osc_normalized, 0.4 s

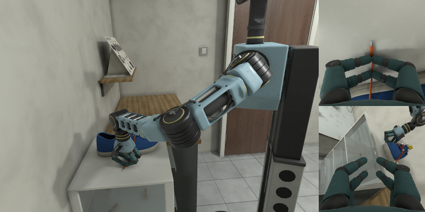R 356 -15 9, 36 88 -31, 63 2 78, 19, tips 19 -18 131, 19 18 131, -19 18 131, -19 -18 131. L 518 276 -5, 0 -7 -100, 100 6 0, 0, tips 19 7 110, 19 -8 110, -19 -7 109, -19 7 110. Base. Camera 112 880 500, 36 -88 -33, -93 -36 -5

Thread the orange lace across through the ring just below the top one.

[0.000, 0.000, 0.000, 0.000, 0.000, 0.000, 0.66, 0.000, 0.000, 0.000, 0.000, 0.000, 0.000, 0.000, 0.000, 0.000, 0.000, 0.000, 0.000, 0.000, 0.002, 0.011, 0.000, 0.000, 0.000, 1.00, 0.000, -0.011, -0.019, 0.000, 0.026, -0.027, 0.000, 0.021, -0.025, 0.000, -0.025, -0.026, 0.000, 0.000, 0.000]
